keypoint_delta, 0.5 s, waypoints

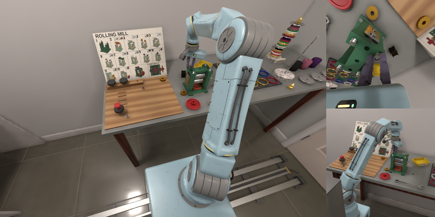R 146 392 640, 0 100 0, -92 0 40, 16. Base. Camera 556, 0 78 63, 100 0 0

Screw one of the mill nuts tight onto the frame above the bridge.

R507501506467500494530500505
